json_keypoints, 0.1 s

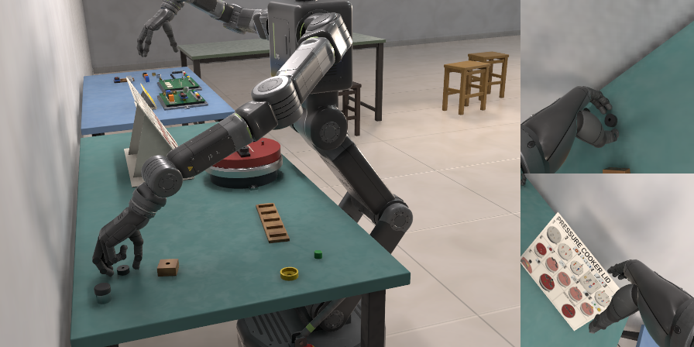R 394 -345 358, 0 0 -100, 94 34 0, 96, tips 15 -12 123, 21 106 124, 4 106 125, -13 107 122, -28 104 102. L 607 500 20, -1 0 -100, -100 -1 1, 39, tips 16 -19 125, 24 -74 125, 6 -74 125, -9 -40 66, -21 -39 60. Base. Camera 593 1636 609, -24 -91 -34, -96 27 -5
{"right": {"points": [394.1, -345.2, 478.3, 339.6, -365.1, 358.2, 448.6, -325.5, 358.3], "thumb": [15.0, -12.1, 123.0], "index": [21.1, 105.7, 124.2], "middle": [4.0, 106.4, 125.3], "ring": [-12.5, 106.8, 121.6], "little": [-28.2, 104.4, 102.2]}, "left": {"points": [607.8, 500.2, 139.7, 577.3, 499.3, 19.9, 636.8, 500.2, 19.5], "thumb": [15.6, -19.5, 124.8], "index": [23.7, -74.2, 125.0], "middle": [6.0, -73.7, 125.3], "ring": [-9.5, -40.1, 65.5], "little": [-21.3, -39.3, 59.7]}, "base": [0.0, 0.0, 0.000]}

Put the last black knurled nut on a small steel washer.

{"right": {"points": [393.8, -345.3, 478.3, 339.6, -365.1, 358.2, 448.6, -325.5, 358.4], "thumb": [14.9, -12.0, 123.1], "index": [21.1, 105.6, 124.2], "middle": [3.9, 106.3, 125.3], "ring": [-12.6, 106.7, 121.6], "little": [-28.2, 104.3, 102.2]}, "left": {"points": [607.4, 499.9, 135.6, 577.1, 499.1, 15.7, 636.5, 500.0, 15.4], "thumb": [15.4, -19.6, 124.8], "middle": [6.3, -74.3, 125.1], "little": [-21.1, -39.3, 59.8]}, "base": [-0.2, -0.1, 0.000]}
